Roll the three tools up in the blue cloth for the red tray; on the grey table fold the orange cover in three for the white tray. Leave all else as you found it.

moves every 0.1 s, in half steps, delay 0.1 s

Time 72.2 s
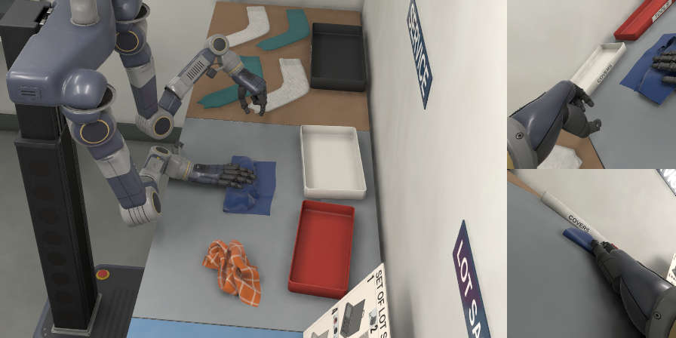C539 R495856659555584498583445492030t555604574i527643597m504654602r483645597l460623585e440809586 L513818712513599494410514540017t515476624i515430626m506456574r490459566l479461560e438812685

Ri499498502
Ri499498503
Ri499498502
Rr499495506
Ri500498502
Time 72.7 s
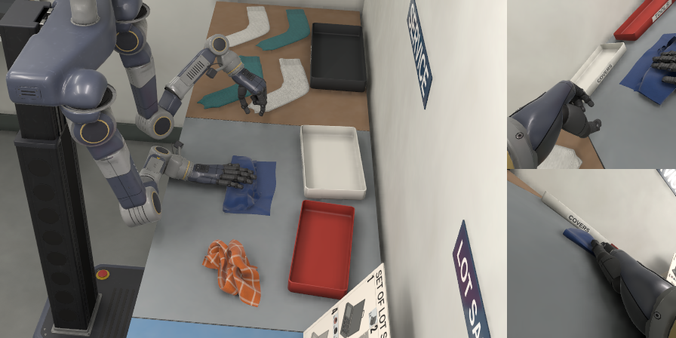C539 R495856659555584498583445492030t555604574i526643597m504654602r483645598l460623585e440809586 L513818712513599494410514540017t515476624i515430626m506456574r490459566l479461560e438812685

hold
Rr499496505
Rr500494505
Rr500496504
Rr500495505
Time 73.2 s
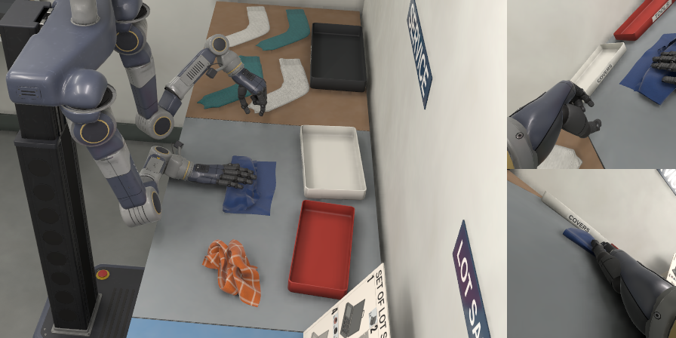C539 R495856659554584498583446492030t555604574i527643597m504654602r482645597l460623585e440809586 L513818712513599494410514540017t515476624i515430626m506456574r490459566l479461560e438812685

Ri500499502r500495505
Rr500494506
hold
Ri500499501
hold
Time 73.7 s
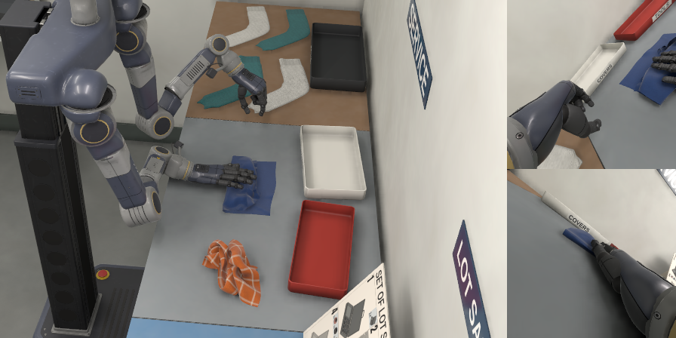C539 R495856659554584498583446492030t555604574i527644597m504654602r482645597l460623585e440809586 L513818712513599494410514540017t515476624i515430626m506456574r490459566l479461560e438812685

hold
Ri500498502
hold
hold
Rr500494507
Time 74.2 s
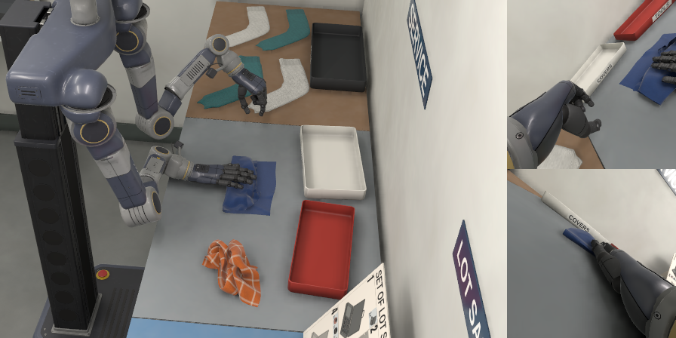C539 R495856659554584498583446492030t555604574i527644597m504654602r482645597l460623585e440809586 L513818712513599494410514540017t515476624i515430626m506456574r490459566l479461560e438812685

hold
R503504497
R519500494
R536498493r500494506
R542502494
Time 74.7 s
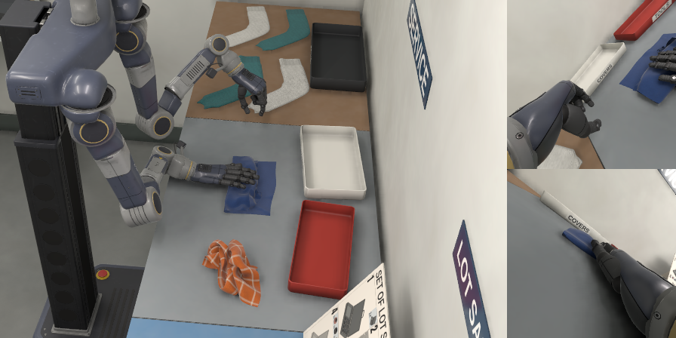C539 R499856659554584498583446492029t555604574i527642598m504654602r482643600l460623585e441809586 L513818712513599494410514540017t515476624i515430626m506456574r490459566l479461560e438812685

R542506494i500500499
R540506492i500501498r500498502
R540506492r500500501
R542506491r500501499
R543508492t499500502r500502498
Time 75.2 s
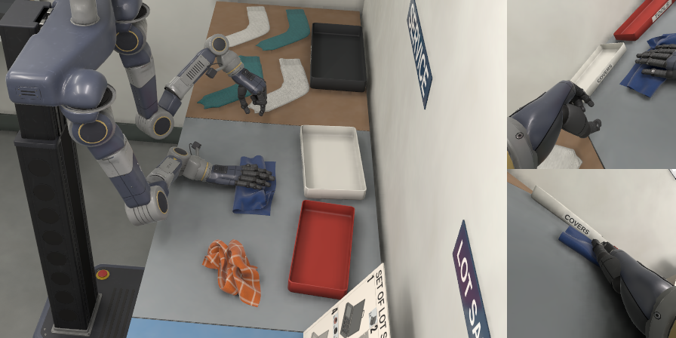C539 R511856658554584498584446492029t555605573i527643597m504654602r483642602l460624584e445807586 L513818712513599494410514540017t515476624i515430626m506456574r490459566l479461560e438812685

R543508492t500499503r500501498
R535508492r500503496l500499501
R518508493
Rt502498503
Rt502497503r500501499
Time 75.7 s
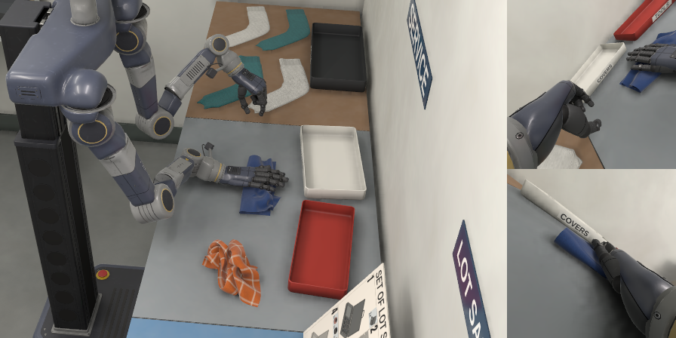C539 R519855657554584499584446491029t555605573i527643597m504654602r482644598l460622586e448806586 L513818712513599494410514540017t515476624i515430626m506456574r490459566l479461560e438812685

Rt502497503
Rt500498504
hold
Rt498499503
Rt501498503
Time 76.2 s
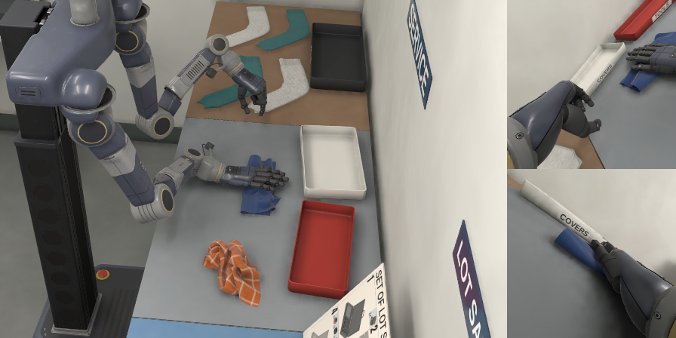C539 R519855657554584499584446491029t555604575i527643597m504654602r482645597l460622586e448806586 L513818712513599494410514540017t515476624i515430626m506456574r490459566l479461560e438812685

hold
hold
Rt502497503
hold
hold
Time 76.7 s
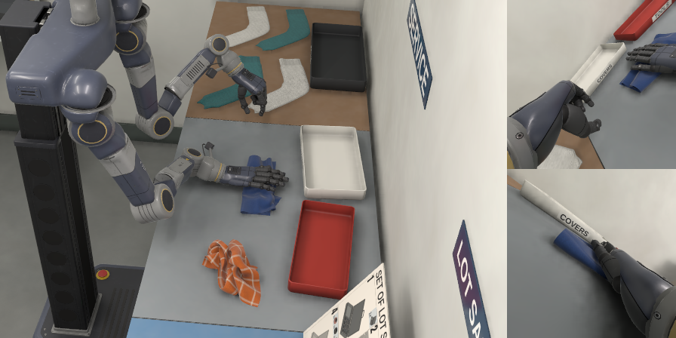C539 R519855657554584499584446491030t555604575i527643597m504654602r482645597l460622586e448806586 L513818712513599494410514540017t515476624i515430626m506456574r490459566l479461560e438812685

Rt502498502
hold
hold
hold
hold
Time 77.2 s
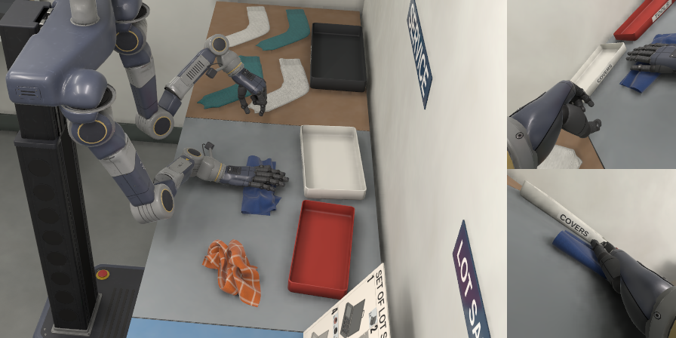C539 R519855657554584499584446491030t556604574i527643597m504654602r482645597l460622586e448806586 L513818712513599494410514540017t515476624i515430626m506456574r490459566l479461560e438812685

hold
hold
Rt501498502
hold
hold
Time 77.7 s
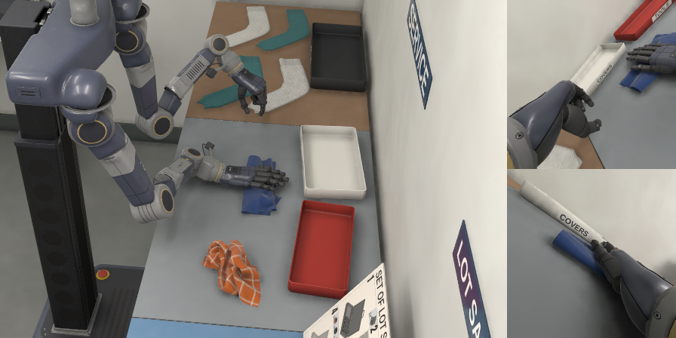C539 R519855657554584500584446491030t555604575i527643597m504654602r482645597l460623585e448806586 L513818712513599494410514540017t515476624i515430626m506456574r490459566l479461560e438812685

Rt500499502
Rt501499502
hold
Rt501499501
hold
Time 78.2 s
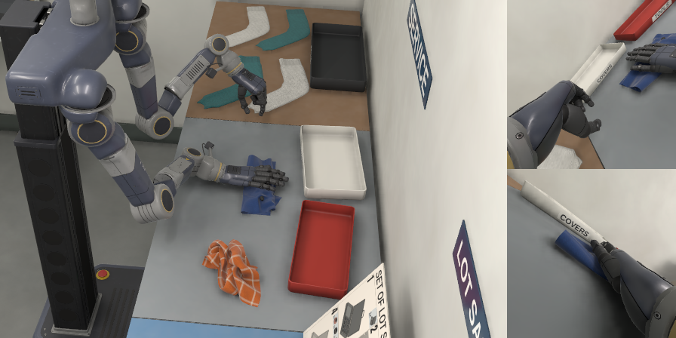C539 R518855657554584500584446491030t556603575i527643597m504654602r482645597l460623585e448806586 L513818712513599494410514540017t515476624i515430626m506456574r490459566l479461560e438812685

Rt501499501
Rt501499501
hold
hold
Rt500500501
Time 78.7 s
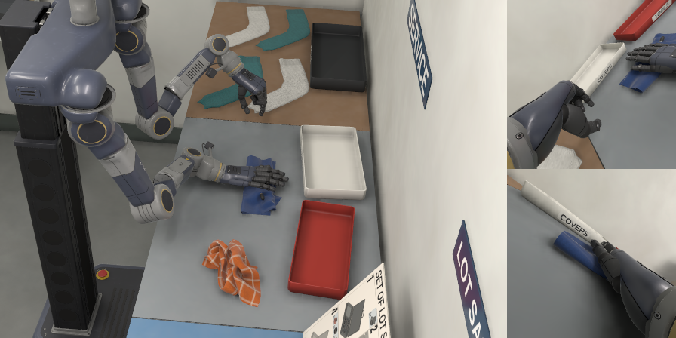C539 R518855657554584500584446491030t556603575i527643597m504654602r482645597l460623585e448806586 L513818712513599494410514540017t515476624i515430626m506456574r490459566l479461560e438812685

hold
hold
Rt499500501
hold
hold
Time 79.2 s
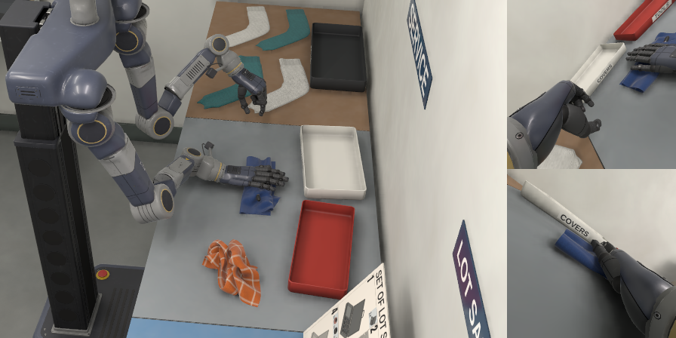C539 R518855657554584500584446491030t556604575i527643597m504654602r482645597l460622585e448806586 L513818712513599494410514540017t515476624i515430626m506456574r490459566l479461560e438812685

Rt501499500
hold
Rt501499501
Rt500499501
hold
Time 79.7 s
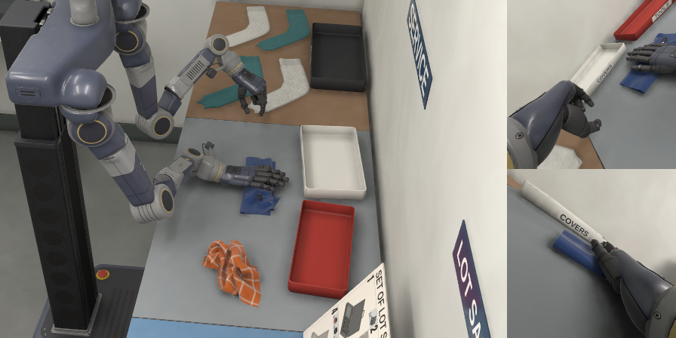C539 R518855657554584500584447491030t556604574i527643597m504654602r482645597l460622585e448806586 L513818712513599494410514540017t515476624i515430626m506456574r490459566l479461560e438812685

Rt500500501
Rt500500501
hold
R499514496497502500500t500500501
Rt501499501
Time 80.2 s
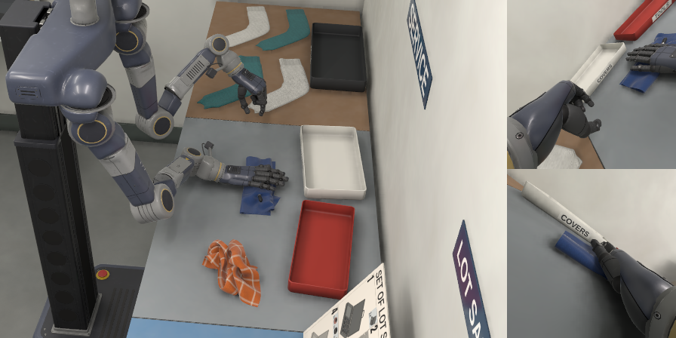C539 R518855658554584500584446491030t556604574i527643597m504654602r482645597l460622585e448806586 L513818712513599494410514540017t515476624i515430626m506456574r490459566l479461560e438812685

Rt502499501
Rt500499501
Rt500499501
hold
Rt497501502
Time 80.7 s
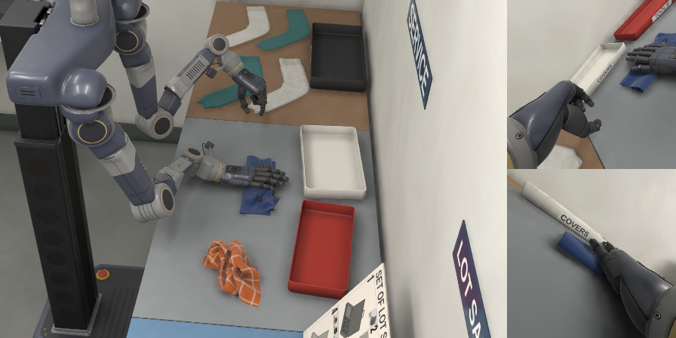C539 R518855658554584499584446491031t559602574i527643597m504654602r482645597l460622585e448806587 L513818712513599494410514540017t515476624i515430626m506456574r490459566l479461560e438812685

Rt496501502
Rt498500501
Rt498500501
hold
R496514495
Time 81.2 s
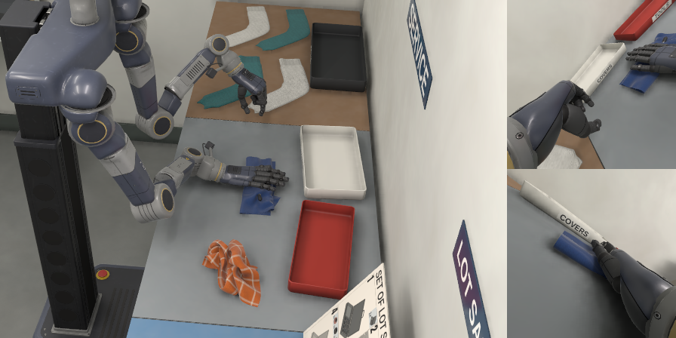C539 R519855657554584500584446490030t554604575i527643597m504654602r482645597l460622585e448806586 L513818712513599494410514540017t515476624i515430626m506456574r490459566l479461560e438812685

hold
hold
hold
Rt501499500
hold
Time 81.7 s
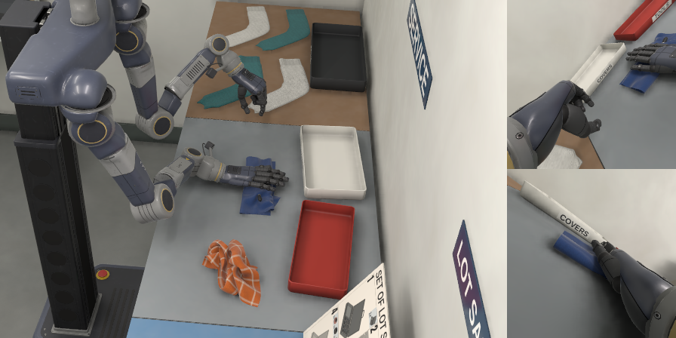C539 R519855657554584500584446490030t554604575i527643597m504654602r482645597l460622585e448806586 L513818712513599494410514540017t515476624i515430626m506456574r490459566l479461560e438812685

hold
Rt502499501
Rt504499501
Rl500501500
Rt500500501
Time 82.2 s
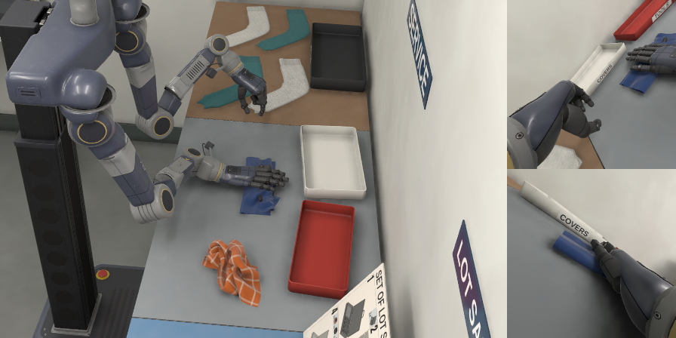C539 R518855657554584500584446490030t558603574i527643597m504654602r482645597l460623585e448806586 L513818712513599494410514540017t515476624i515430626m506456574r490459566l479461560e438812685

Rt499500501
hold
Rt498500501
Rl500500499
Rt499499501
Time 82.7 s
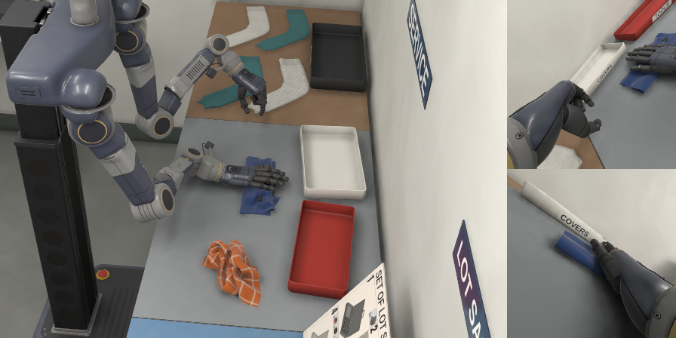C539 R519855657554584499584446490030t556604574i527643597m504654602r482645597l460623585e448806586 L513818712513599494410514540017t515476624i515430626m506456574r490459566l479461560e438812685

Rt499499501l500500499
R496510495l500500501
R492492496t502499501l500500501
R485474497t504498501
R466468503t500500501l500500499
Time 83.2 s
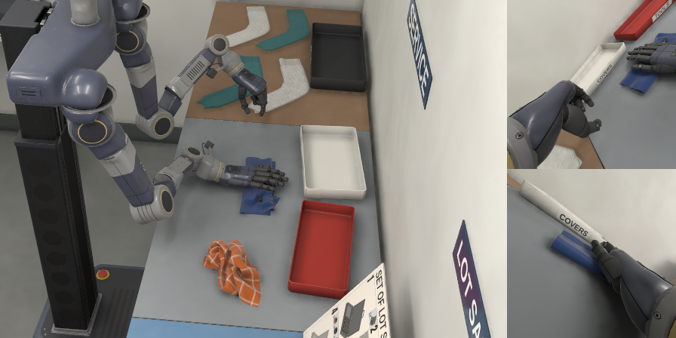C539 R517853657553585499584447491031t556603575i527643597m504654602r482645597l460623585e447807585 L513818712513599494410514540017t515476624i515430626m506456574r490459566l479461560e438812685

R441478505497500500500t499501500l500501498
R426488505
R424492506l500501498
R439494505t500500499e486504502
R456496503t501500499
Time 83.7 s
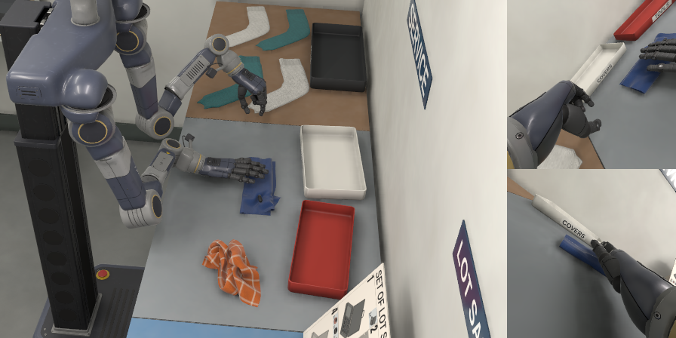C539 R500849658553585498584447491030t555604575i527643597m504654602r482645597l461621587e440809584 L513818712513599494410514540017t515476624i515430626m506456574r490459566l479461560e438812685

R476498499t500500499
Rl499502498
R499500498
Rl499502497
R502502499l500502498
